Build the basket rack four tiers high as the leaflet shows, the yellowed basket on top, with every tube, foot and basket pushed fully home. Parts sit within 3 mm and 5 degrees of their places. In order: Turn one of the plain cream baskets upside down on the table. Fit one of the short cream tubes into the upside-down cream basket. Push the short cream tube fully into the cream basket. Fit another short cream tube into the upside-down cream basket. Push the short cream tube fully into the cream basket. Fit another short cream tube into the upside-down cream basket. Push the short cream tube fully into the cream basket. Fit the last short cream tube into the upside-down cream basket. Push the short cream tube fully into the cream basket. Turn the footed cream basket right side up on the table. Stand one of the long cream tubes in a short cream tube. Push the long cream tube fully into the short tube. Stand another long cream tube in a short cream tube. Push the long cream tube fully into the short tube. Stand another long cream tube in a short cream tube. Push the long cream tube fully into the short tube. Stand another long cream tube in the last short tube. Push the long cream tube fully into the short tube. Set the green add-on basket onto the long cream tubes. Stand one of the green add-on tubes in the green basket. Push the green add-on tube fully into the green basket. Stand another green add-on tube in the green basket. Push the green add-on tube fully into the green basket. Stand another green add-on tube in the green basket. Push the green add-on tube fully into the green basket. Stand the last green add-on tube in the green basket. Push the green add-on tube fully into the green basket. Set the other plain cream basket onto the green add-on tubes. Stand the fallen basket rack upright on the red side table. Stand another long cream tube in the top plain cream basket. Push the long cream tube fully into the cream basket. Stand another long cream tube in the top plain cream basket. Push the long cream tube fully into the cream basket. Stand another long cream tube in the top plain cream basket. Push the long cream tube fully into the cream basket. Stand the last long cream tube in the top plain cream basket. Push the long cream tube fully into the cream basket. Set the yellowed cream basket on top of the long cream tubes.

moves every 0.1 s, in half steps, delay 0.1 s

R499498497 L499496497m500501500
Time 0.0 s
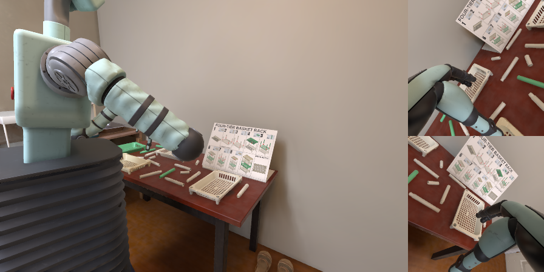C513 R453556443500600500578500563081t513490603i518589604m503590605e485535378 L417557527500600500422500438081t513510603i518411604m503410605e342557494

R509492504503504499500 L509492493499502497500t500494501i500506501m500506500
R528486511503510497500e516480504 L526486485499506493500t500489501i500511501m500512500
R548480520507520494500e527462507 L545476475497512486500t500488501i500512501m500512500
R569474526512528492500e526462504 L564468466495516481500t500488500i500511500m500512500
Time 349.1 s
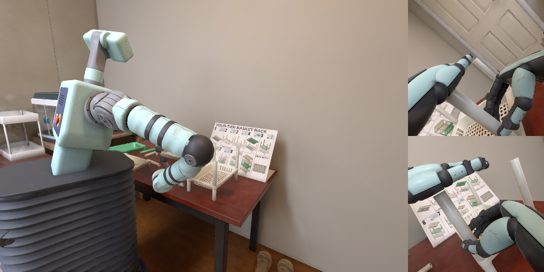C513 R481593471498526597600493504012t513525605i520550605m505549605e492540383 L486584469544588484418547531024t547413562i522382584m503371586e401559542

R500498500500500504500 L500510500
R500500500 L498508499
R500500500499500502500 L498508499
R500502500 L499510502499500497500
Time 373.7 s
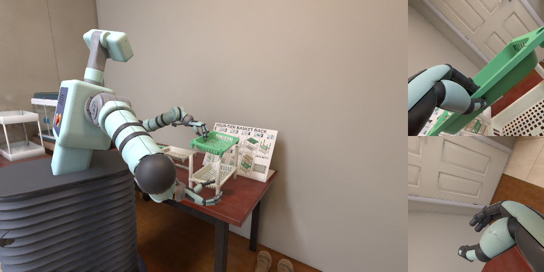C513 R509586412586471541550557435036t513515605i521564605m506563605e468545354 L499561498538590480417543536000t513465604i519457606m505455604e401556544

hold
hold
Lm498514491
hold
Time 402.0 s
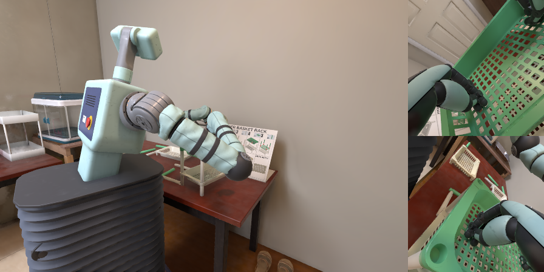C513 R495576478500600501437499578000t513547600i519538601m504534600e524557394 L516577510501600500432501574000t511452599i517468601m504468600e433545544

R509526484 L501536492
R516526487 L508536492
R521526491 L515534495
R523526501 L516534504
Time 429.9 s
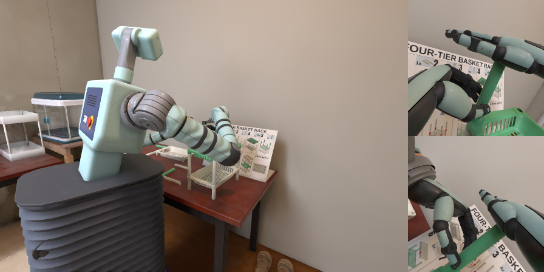C513 R517556531503587549504451587025t547587562i522620582m504629586e520557422 L517561526574532440434515426012t513475604i520449606m506452605e401577534

hold
R504524502
hold
R504526502
R504528502
hold
R504530502
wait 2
R504508500 Lt500492498i500504499m500504499
R503484497505500504500 Lt501500500i500500501m500501500
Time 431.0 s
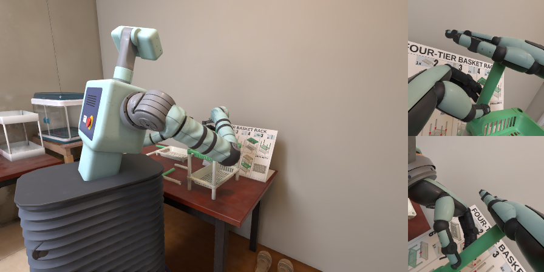C513 R517556531503588548504452587025t547587562i522620582m504629586e520557422 L517561526574532440434515426012t513475604i520449606m506452605e401577534

R503446493510502506500 Lt500501500i500499500m500499500
R503410482516504509500 Lt499501500i499498500m500498500
R509404467520506510500 Lt498502499i500498499m500498499
R518414457521508511500 L494494498t499502500i500497500m500497500
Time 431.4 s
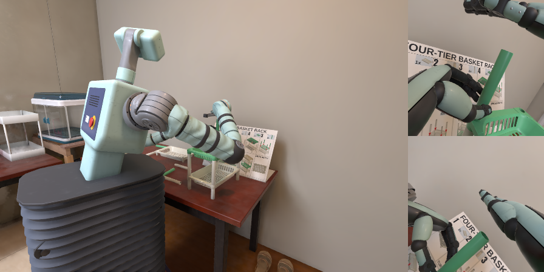C513 R518543529499584555509445583025t547587562i522620582m504629586e522554421 L518562526574532440434515426016t514477605i520447606m506450606e401577534

R532428448523510514500 L485494505503502499500t499507500i500492500m500489500
R544442440523514514500 L471494514506502496500t500512500i500487500m500485500
R552458433521518513500 L459496516511502494500t500516500i500484500m500483500
R554474427519520512500 L450494510517504490500t500514500i500486500m500485500
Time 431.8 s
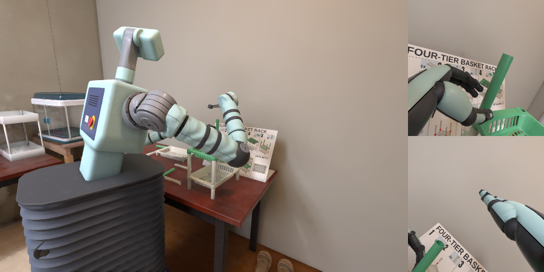C513 R527528517497573568522434572025t547587562i522620582m504629586e525553412 L513561528574533441434519427036t513486605i520437606m506437606e397576536

R556490422515522511500e485532437 L452496500523506486500t500507500
R557504420513522510500 L458500491527506483500
R553518418510522508500 L464502487529508482500
R549526418508524508500 L466502484531508483500
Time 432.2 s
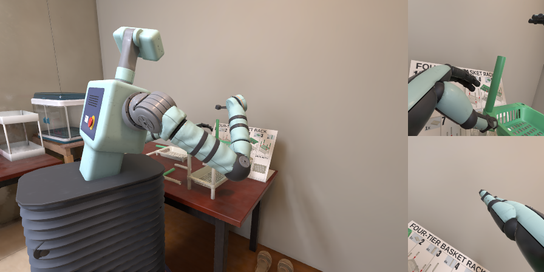C513 R539526500503565576539429559025t547587562i522620582m504629586e523559397 L504560528575535444434539435057t513496605i520426606m506425606e386575539

R545532417506524507500 L467504484529508482500
R541538417504524506500 L467504484530510480500
R536544418501524507500 L469504485530510480500
R532548418500522506500e447532446 L469506485529510482500
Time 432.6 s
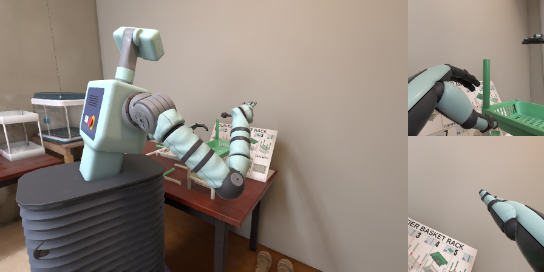C513 R549533482514561578552429547025t547587562i522620582m504629586e515566382 L497562525577537448438562452058t513496605i520426606m506425606e378572542

R527552418498522506500 L470506488529512482500
R523554419498522506500 L470506488527512481500
R519556421498522506500 L472506489527512481500
R515554428498520506500 L472506489529514482500
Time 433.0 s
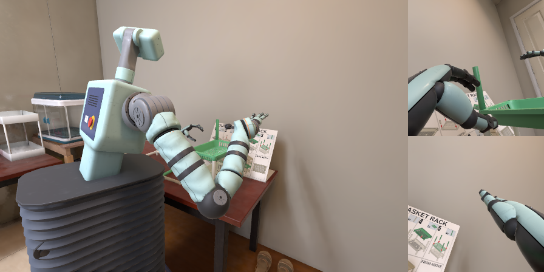C513 R556545464523563574562431538025t547587562i522620582m504629586e502572369 L490563522579537451445579472058t513496605i520426606m506425606e372566547

R509542447496514505500 L472504489528514479500
R505526467497510503500 L474504489528514479500
R502512484 L474506489527514481500
L473508491527514481500
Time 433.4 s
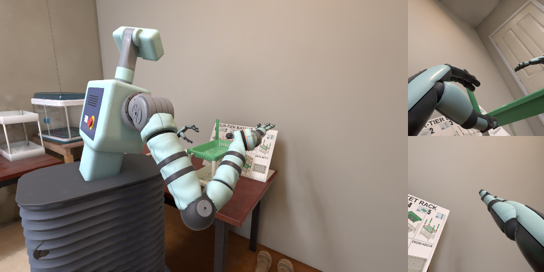C513 R558553454529564571567434533025t547587562i522620582m504629586e493574362 L485565520579536451457590496058t513496605i520426606m506425606e370561551

R499500497 L475506492527514481500
L475508492527516481500
L476506490527516481500
L476506490527516483500
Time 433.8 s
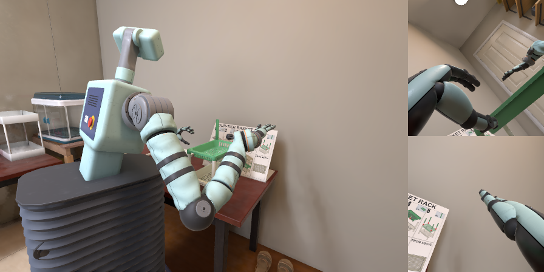C513 R558553453529565571567434533025t547587562i522620582m504629586e492575361 L479567518579535450471594520058t513496605i520426606m506425606e369557554

L477508493527516483500
L477508493527518481500
L477506493527518481500
L477508493527518483500
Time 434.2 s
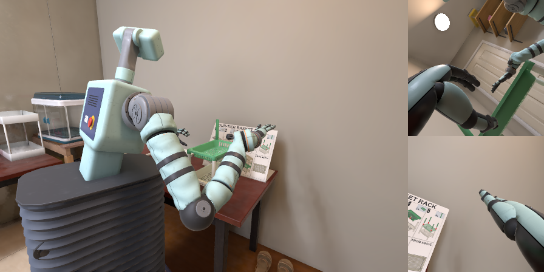C513 R558553453529565571567434533025t547587562i522620582m504629586e492575361 L474569516578534447491589544058t513496605i520426606m506425606e370553556

L479508493527520483500
L480506496524520484500
L486504497515512491500
hold
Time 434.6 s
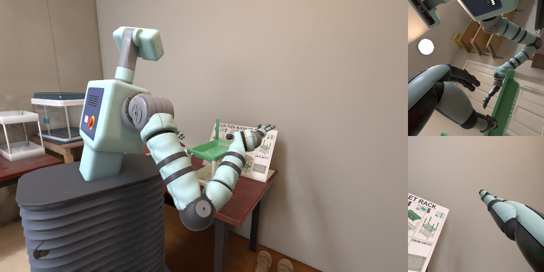C513 R558553453529565571567434533025t547587562i522620582m504629586e492575361 L470571515575535444506581558058t513496605i520426606m506425606e372551558

hold
hold
L491502496511508494500
L483506495521518485500
L480508496525522482500
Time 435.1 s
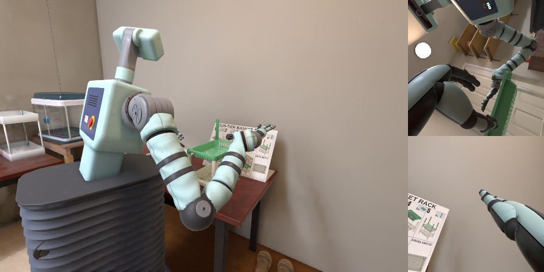C513 R558553453529565571567434533025t547587562i522620582m504629586e492575361 L469572515574536443510578561058t513496605i520426606m506425606e372550558

L480508496526522485500
L482508497525522487500
L483510495525522487500
L481510494526524485500
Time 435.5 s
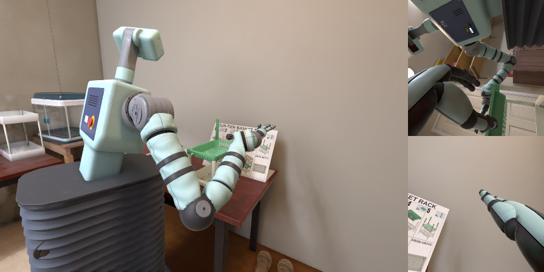C513 R558553453529565571567434533025t547587562i522620582m504629586e492575361 L464575514568539438532561573058t513496605i520426606m506425606e376546561

L482508497525524487500
L484510498524524488500
L484510498524526488500
L484510498524526488500
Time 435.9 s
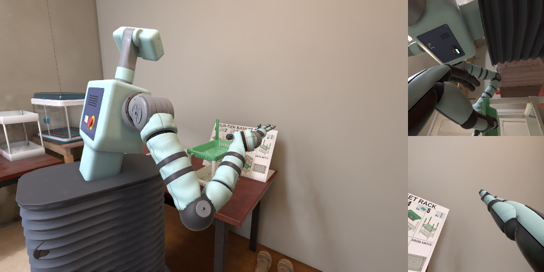C513 R558553453529565571567434533025t547587562i522620582m504629586e492575361 L461577513561543434549545575058t513496605i520426606m506425606e379543562

L484510498524526488500
L484510498525526491500
L484510498525526491500
L484512498525526493500
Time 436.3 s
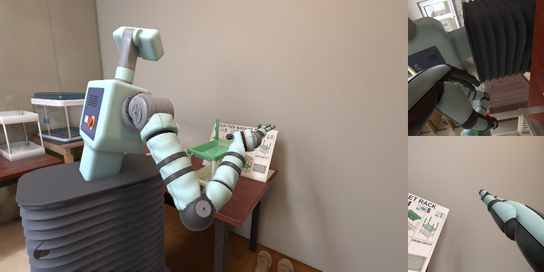C513 R558553453529565571567434533025t547587562i522620582m504629586e492575361 L457581513552551432566526570058t513496605i520426606m506425606e383539564

L486512498525526493500
L487510499525528493500
L486512497524528495500
L486512497525528497500
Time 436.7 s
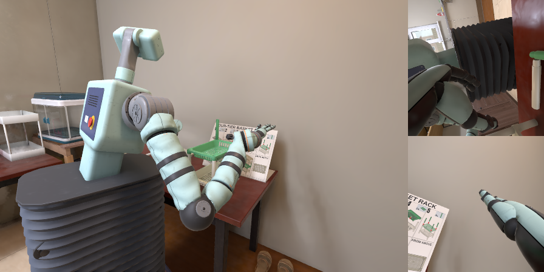C513 R558553453529565571567434533025t547587562i522620582m504629586e492575361 L453584513541561432581510558058t513496605i520426606m506425606e388536565

L487512499525528497500
L487514501525526497500
L487514501524526499500
L489514500525528502500
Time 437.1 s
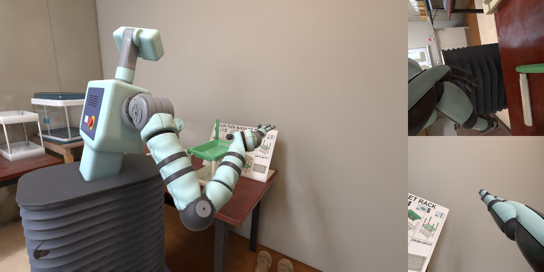C513 R558553453529565571567434533025t547587562i522620582m504629586e492575361 L450588513529572438591498541058t513496605i520426606m506425606e393532565

L489516500525528502500
L489518500525526502500
L489518500527526503500
L489518500526526504500
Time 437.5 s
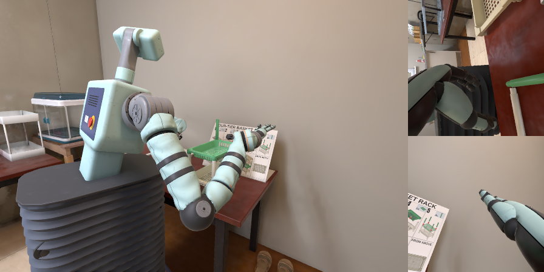C513 R558553453529565571567434533025t547587562i522620582m504629586e492575361 L448593514516583447598493520058t513496605i520426606m506425606e401530565

L490518502526524506500
L492522503526522506500
L494528504526522506500
L495534502519518506500
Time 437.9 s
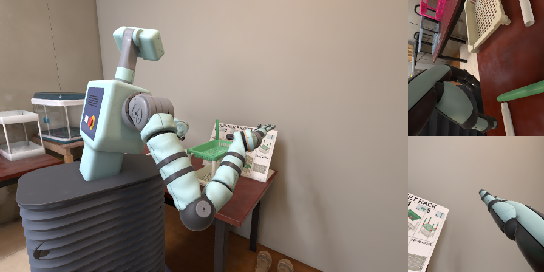C513 R558553453529565571567434533025t547587562i522620582m504629586e492575361 L446598515504593463600495500058t513496605i520426606m506425606e410528563

L497538501514512503500
L497532501510506502500
L497522501
L496510498502502501500
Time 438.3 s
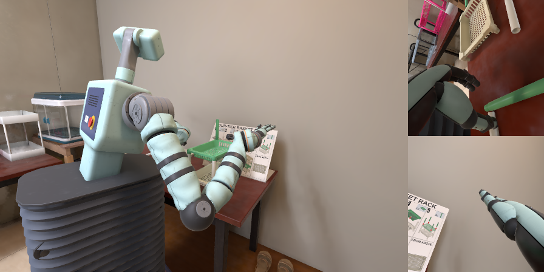C513 R558553453529565571567434533025t547587562i522620582m504629586e492575361 L445607516498596474599500490058t513496605i520426606m506425606e417531560

hold
hold
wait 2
R497496501 L497498501
R495496502
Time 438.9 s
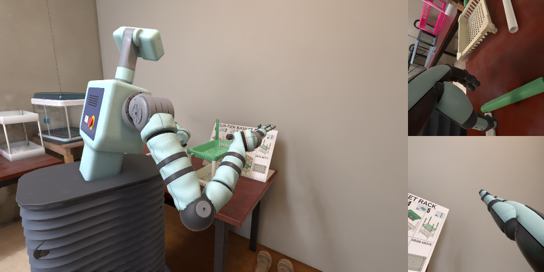C513 R558553453529565571567434533025t547587562i522620582m504629586e492575361 L445608516497597474599500489058t513496605i520426606m506425606e418532559

L497498501
hold
R498496499
hold
L500504500t500495500i500502500m500505500
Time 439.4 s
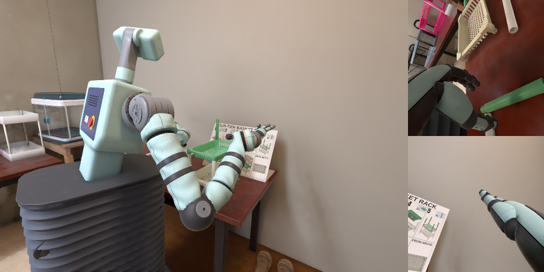C513 R558553454529565571567434533025t547587562i522620582m504629586e492575362 L445608516497597474599500489058t513496605i520426606m506425606e418532559

L500516500
L498526499t500495500m500505500
L497530501501498498500t500496500i500502500m500505500
L497528501t500496500i500503500m500506500
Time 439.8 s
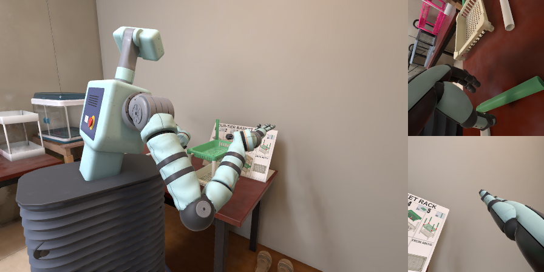C513 R558553454529565571567434533025t547587562i522620582m504629586e492575362 L445612516497597474599500489050t513491605i520427606m506430606e418534558

L498524499t500496500m500506500
L498518499t500496500i500503500m500506500
L498510499t500496500i500503500m500506500
L498504499t500496500i500504500m500506500
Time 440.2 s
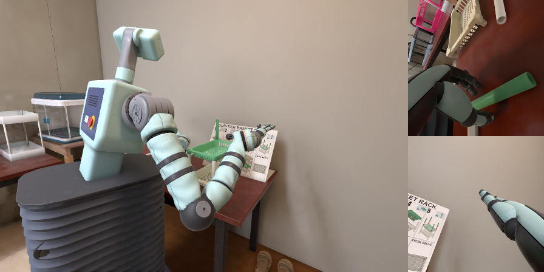C513 R558553454529565571567434533025t547587562i522620582m504629586e492575362 L445618516497597475599500490041t513487605i520430606m506437606e418537557

Lt500496500i500505500m500506500
Lt500496500m500506500
Lt499496500i500506500m500506500
Lt499496500i500506500m500506500
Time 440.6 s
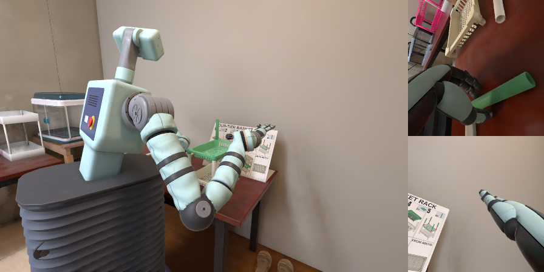C513 R558553454529565571567434533025t547587562i522620582m504629586e492575362 L445619516497597475599500490031t513482605i520434606m506444606e419538557

Lt500495500i500506500m500506500
Lt500498500i500507499
Lt500500499i500508499m499501499
Li500507500
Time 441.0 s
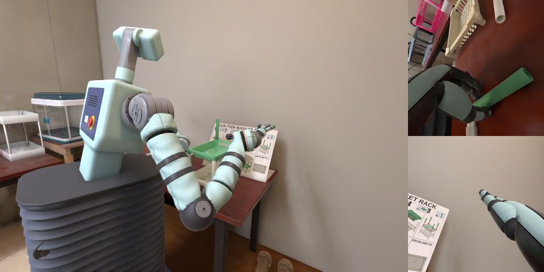C513 R558553454529565571567434533025t547587562i522620582m504629586e492575362 L445619516497597475599500490023t513480605i520439606m506449607e419538557

Li500505500
Li500506500
Lt500501501i500507500
L498496499i500506500
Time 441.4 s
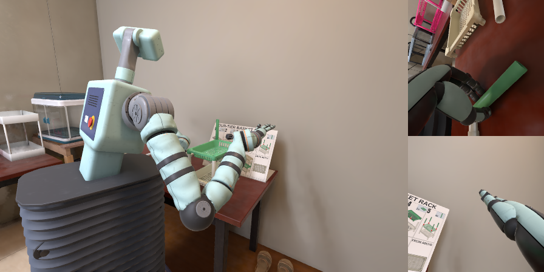C513 R558553454529565571567434533025t547587562i522620582m504629586e492575362 L445619516497597475599500490020t513480604i520446606m505449605e419538557

L500490500i500507499
L500478500i500507499
L498462499i500506500
L498456499t500496499i500503500
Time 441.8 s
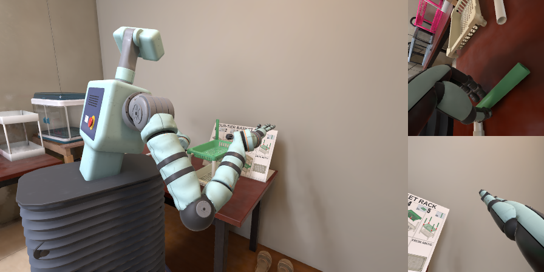C513 R558553454529565571567434533025t547587562i522620582m504629586e492575362 L445617516498597475599500490017t512481605i520454605m505450605e418537557

L498456499t501489498i499502499m500504499
L497468501t500495500i500502500m500502500
L498484499t500495500m500505500
Lt500496500m500504500
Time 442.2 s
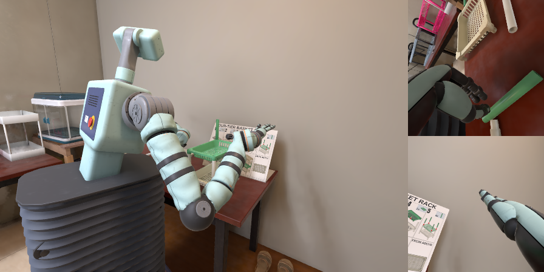C513 R558553454529565571567434533025t547587562i522620582m504629586e492575362 L445608516498597475599500490007t513474604i520457605m505452605e418531559

Lt500495500m500505500
Lt500495500m500504500
L497490501500502500500t500503500i500489500m500491500
L500478500t500510500i501484500m500486500
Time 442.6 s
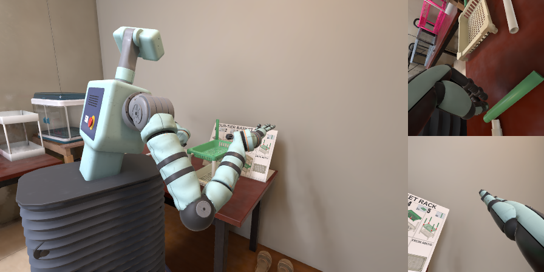C513 R558553454529565571567434533025t547587562i522620582m504629586e492575362 L445608516498597475599500490000t513470604i520458605m505457605e418531559

L503472499500508500500t500516500i501480500m500483500
L505472498500520500500t500518500i500483500m500481500
L507488499500522500500t500516500i499483500m500483500
L504514500500514500500
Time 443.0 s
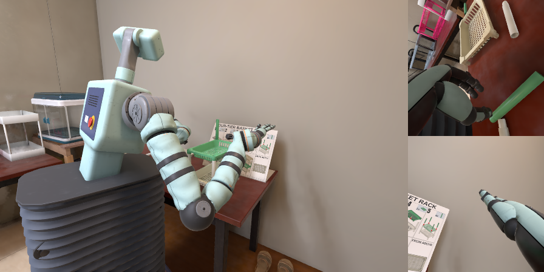C513 R558553454529565571567434533025t547587562i522620582m504629586e492575362 L446603516496597475598500482033t513484605i521438606m505439605e420527559

L501528498500506500500
L498524499
L498514499
L498504499
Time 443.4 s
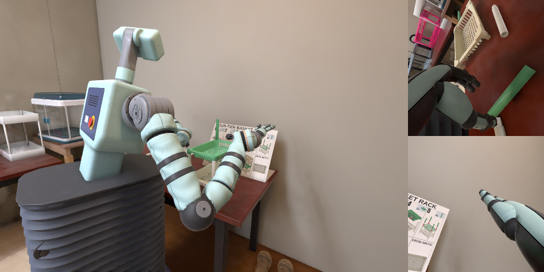C513 R558553454529565571567434533025t547587562i522620582m504629586e492575362 L446608516494597475597500475054t513494604i520427606m505427605e422529557

hold
hold
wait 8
L498508499500502500500t500494500i500504500m500505500
L498520499
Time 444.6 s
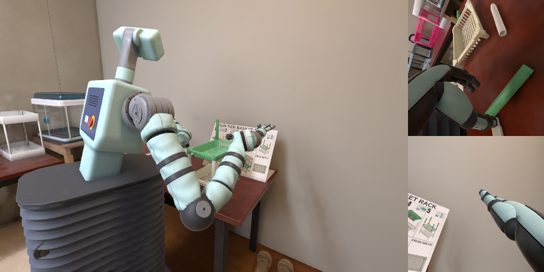C513 R558553454529565571567434533025t547587562i522620582m504629586e492575362 L446608516494597475597500475054t513494604i520427606m505427605e423530557

L497528501i500504500m500505500
L497530501t500495500i500504500m500505500
L498528499i500504500m500505500
L496522498t500496500i500505500m500505500
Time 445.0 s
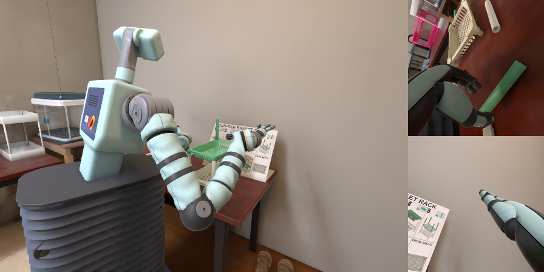C513 R558553454529565571567434533025t547587562i522620582m504629586e492575362 L446615516493597475597500475043t513488605i520432606m505433605e423533556

L498514499t500496500i500505500m500505500
L498508499t500496500i500506500m500505500
Lt500496500i500506500m500505500
Lt500496500i500506500m500505500
